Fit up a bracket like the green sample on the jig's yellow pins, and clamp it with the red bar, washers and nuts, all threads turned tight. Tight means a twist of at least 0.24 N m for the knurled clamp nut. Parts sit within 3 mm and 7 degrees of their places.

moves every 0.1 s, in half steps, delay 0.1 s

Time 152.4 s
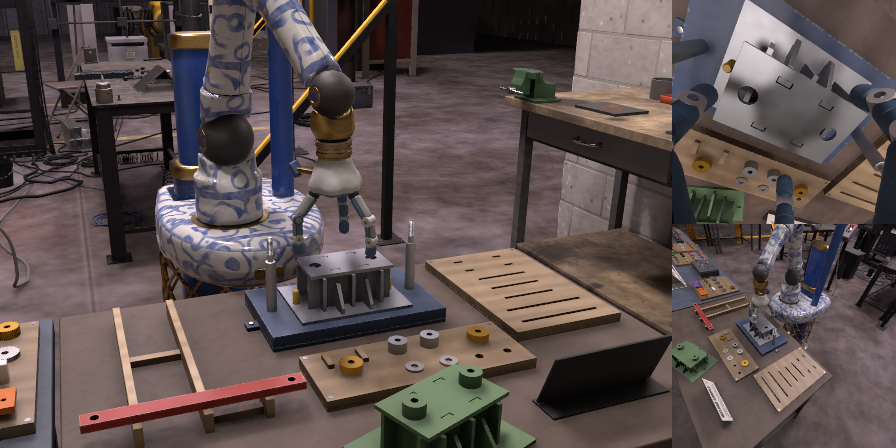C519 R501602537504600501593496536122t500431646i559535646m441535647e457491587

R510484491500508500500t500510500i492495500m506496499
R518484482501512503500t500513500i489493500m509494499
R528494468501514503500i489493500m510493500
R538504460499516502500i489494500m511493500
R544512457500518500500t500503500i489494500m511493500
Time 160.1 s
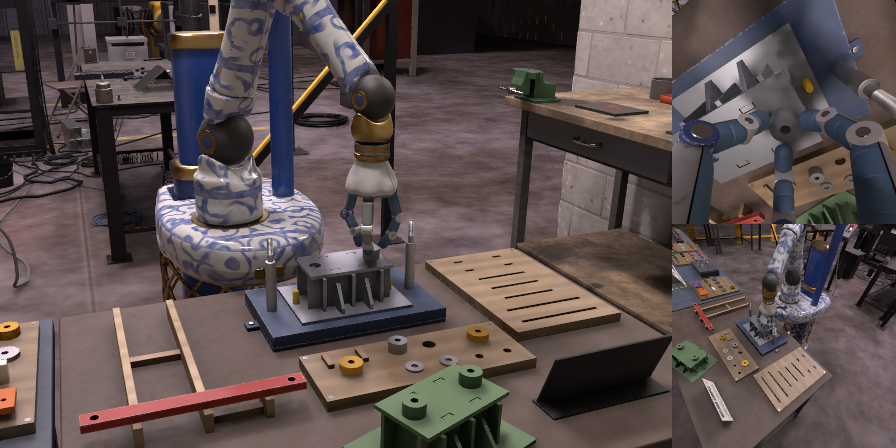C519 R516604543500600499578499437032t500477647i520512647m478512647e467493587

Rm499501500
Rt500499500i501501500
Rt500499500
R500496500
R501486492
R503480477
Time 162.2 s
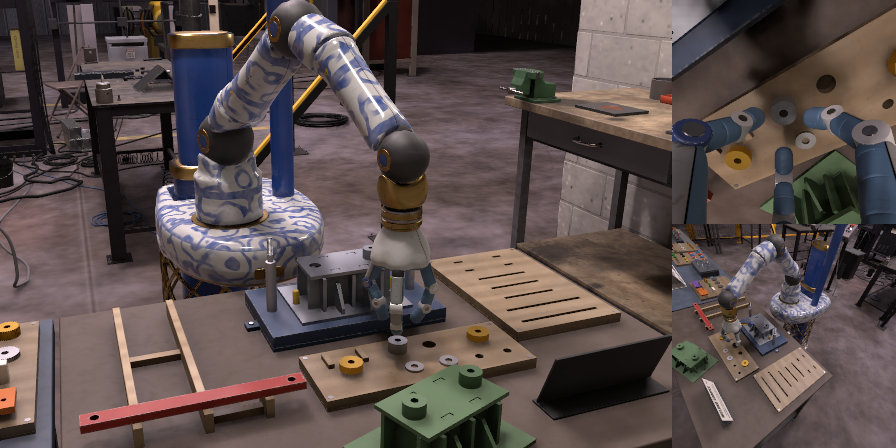C519 R525618497501600500577499437039t500472647i524514647m476514647e484517556

R500522500
R500534500
R499538502t500503500i498498500m503499500
R500536500t500505500i496497500m505497500
R498528499
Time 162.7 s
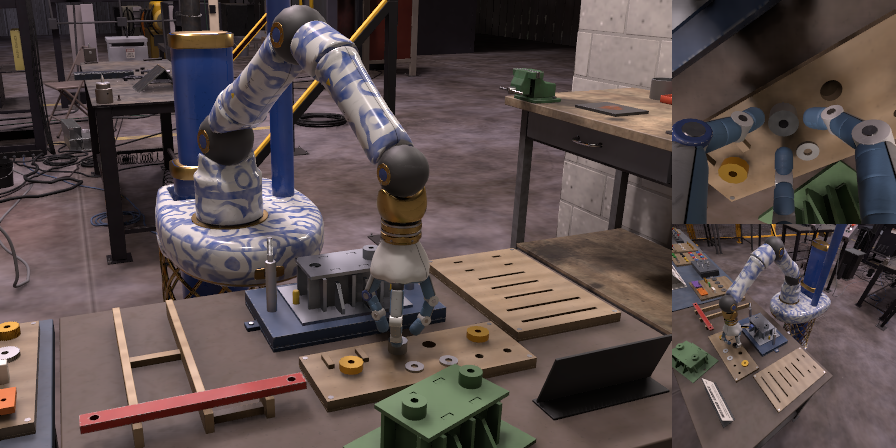C519 R525624497501600500577499437039t500473647i524514647m476514647e486519554

R498514499t500505500i495498500m505497500
Rt500505500i495498500m505497500
Rt500505500i495498500m505497500
Rt500502499i497498498m503498498
Rt500506497i491494495m510494495
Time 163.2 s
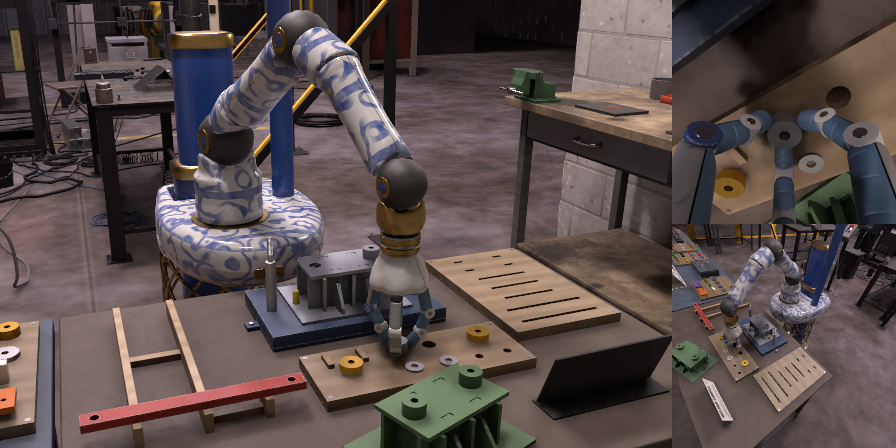C519 R525628497501600500577499437027t500479647i519511647m481511648e486521553

Rt500511494i485491491m516491491
Rt500513494i483491491m517490491
hold
Ri484491492m516491491
hold
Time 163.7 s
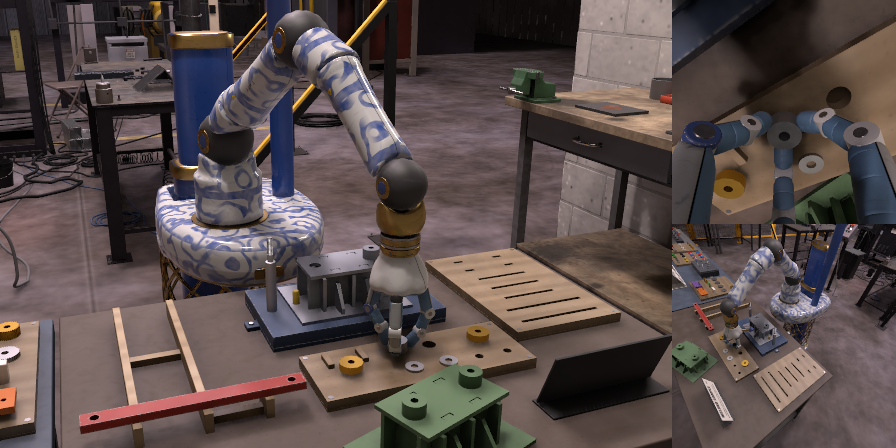C519 R525628497501600500577499437024t500480646i518510646m482510646e486521553

R500496500
R500484500
R498468504
R487442516
R472424530
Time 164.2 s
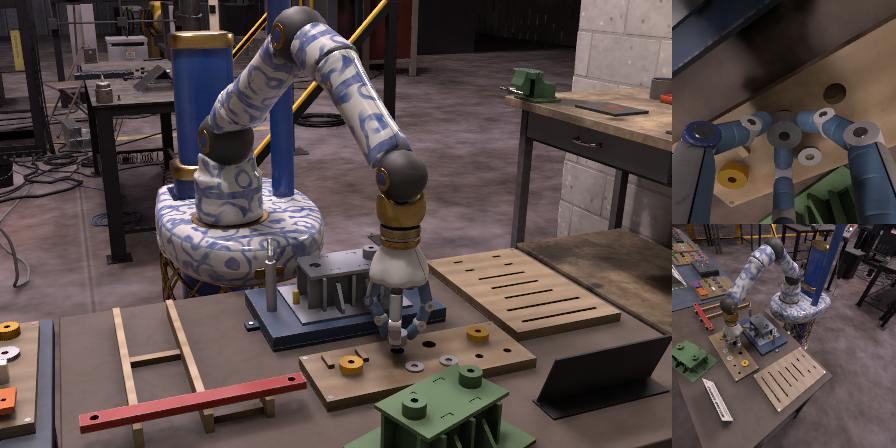C519 R524623497501600500578499437024t500480646i518510646m483510646e486519554

R456422549
R445434564
R436446575
R430456579
R428462580
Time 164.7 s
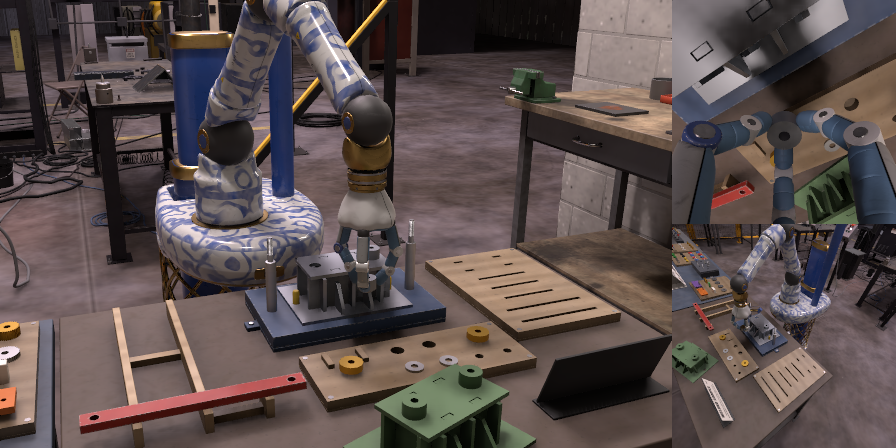C519 R511607512501600499578498437024t500480646i518510646m483510646e474502568

R428468580
R429478581
R434492575
R455510551
R479524524
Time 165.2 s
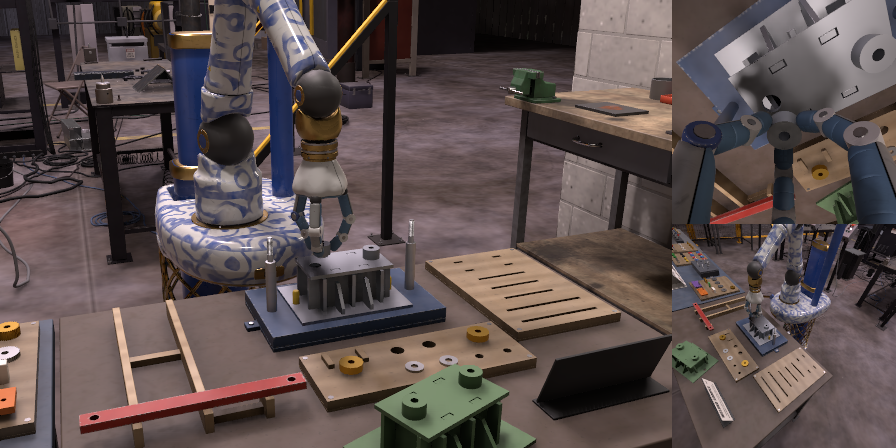C519 R493601532501600499578498437024t500480646i518510646m483510646e458491587

R495520507
hold
hold
hold
R500500500
R500504500
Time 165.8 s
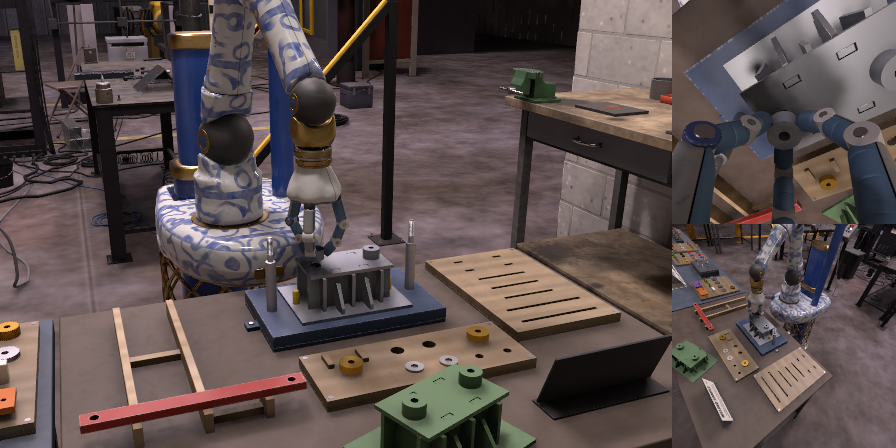C519 R492605534501600500578499437024t500480646i518510646m483510646e458491587

R498506499
R498508499m516492492
R500510500
R500510500
R500508500
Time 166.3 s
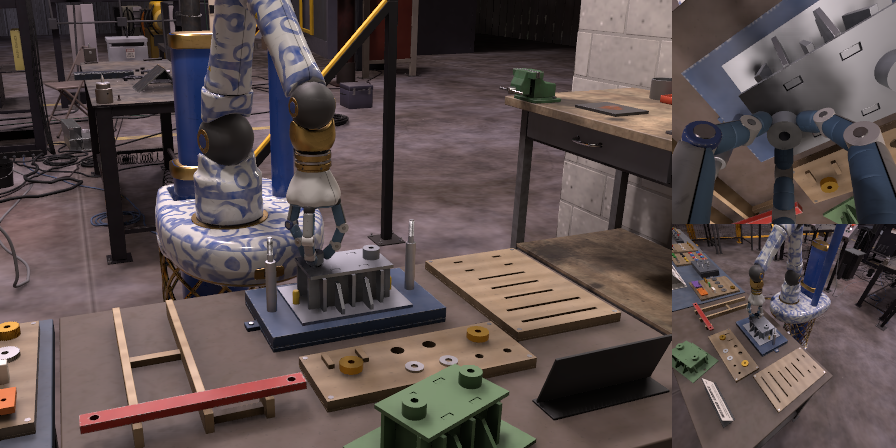C519 R491607534501600500578499437024t500480646i518510646m483510646e458491586

hold
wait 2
Rt500506497i492496496m508496496
R500498500t500501500i499500500m501500500
Rt500499500i501500500m499500500
R500496500t500498500i501501500m499501500
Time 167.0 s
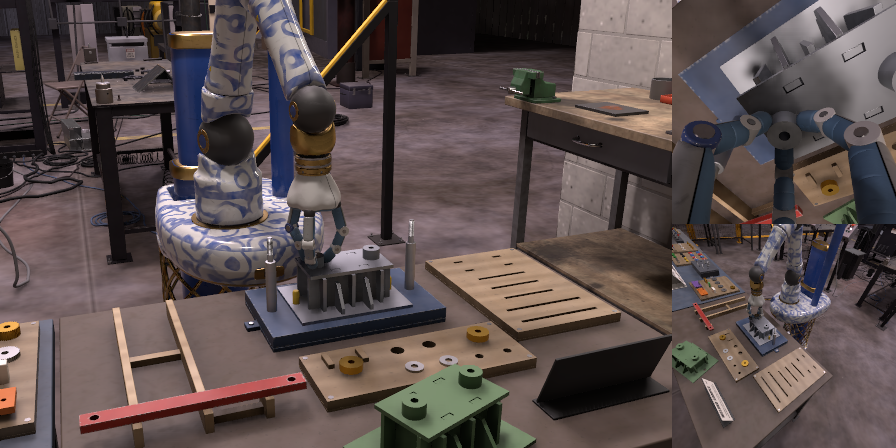C519 R491608534501600500578499437026t500479646i519510646m482510646e459492586

R500488500t500498500i501501500m498501500
R500480500t500497500i502501500
R500478500t500495500i504502500m495503500
R500480500501500503500
R500488500
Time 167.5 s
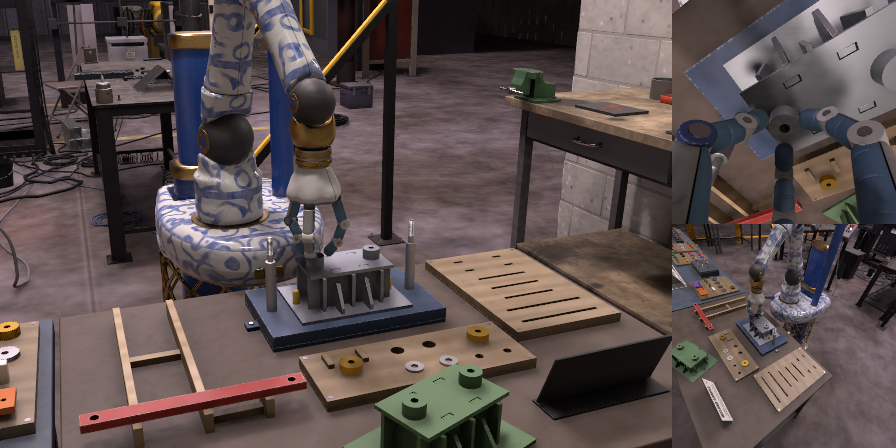C519 R491604534501600499578499437033t500475646i522512647m480512647e457491587

R500496500500500500500i501501500
hold
hold
R498486495500502500500
R497474486501506498500t500497500i503502500m498501500
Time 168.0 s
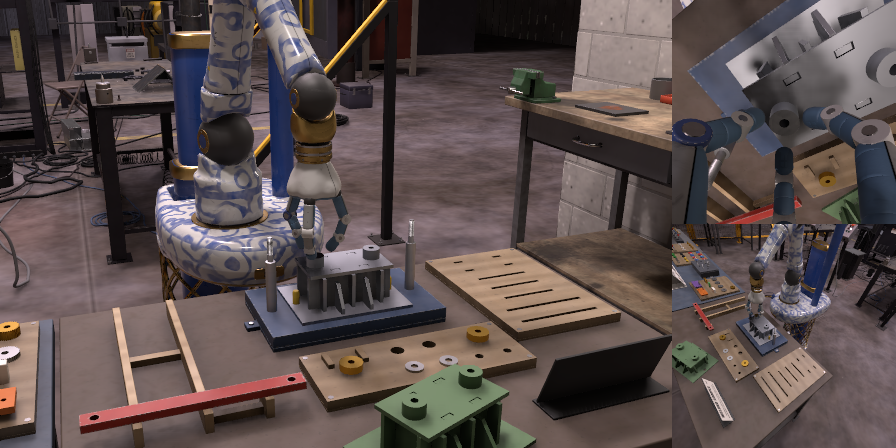C519 R491603534500600500578500437039t500472646i524514647m476514647e457491588

R493478454502512496500t500491500i507505500m493504500
R489492422502514496500t500490500i509505500m491505500
R481504399502516496500m493504500
R474510396502516496500e528528432
R468514396502516496500
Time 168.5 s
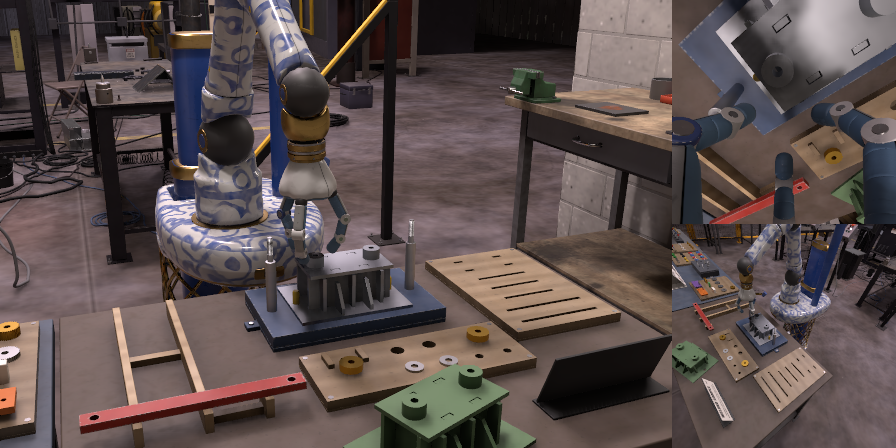C519 R489599519503600501571499429057t500463646i532518647m469518647e459493581

R464516399500516496500
R459516401500518496500
R454516401500516496500
R452516402502516496500
R449514403502516496500
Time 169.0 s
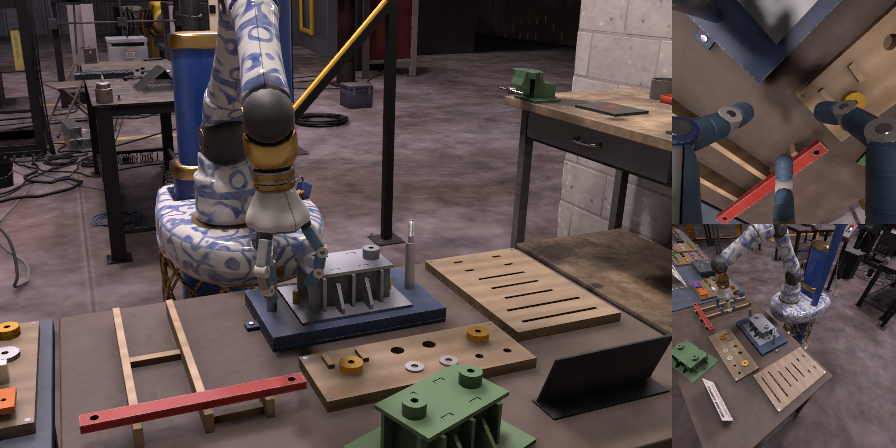C519 R480603493507600503560498420060t500462646i533519647m467519647e463503561

R446514406500516496500
R443516407499516497500
R443516407499516497500
R443516409502516496500
R445522414502516496500
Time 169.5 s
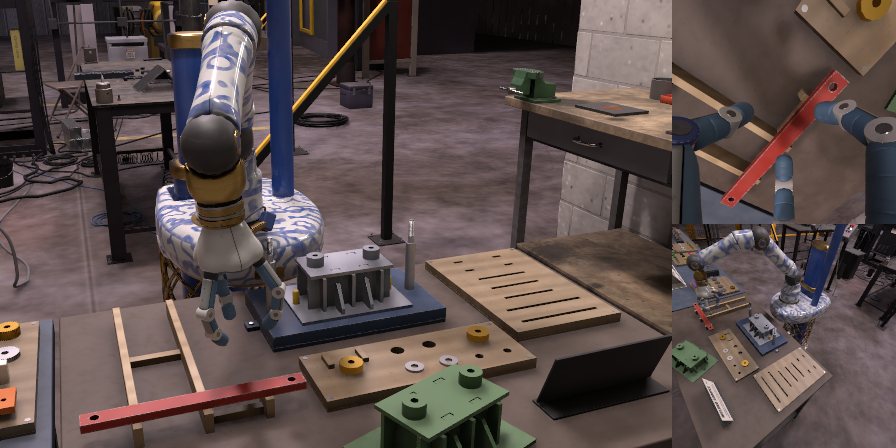C519 R466607468510599504547499412060t500462646i533519647m467519647e459518542

R450530423502516496500
R468534448500514496500
R483532473499510497500
R495520491
hold
